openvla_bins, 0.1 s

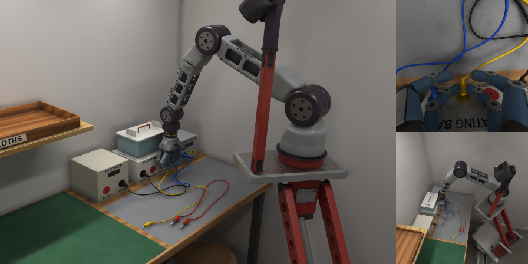R -131 155 1869, -9 92 38, -67 23 -71, 30, tips 18 -23 131, 18 23 131, -18 13 146, -18 -10 145. Base. Camera 861, 5 -93 -35

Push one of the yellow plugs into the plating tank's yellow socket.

128 128 129 128 124 127 60 128 128 128 128 128 128 128 128 128 128 128 128 128 128 128
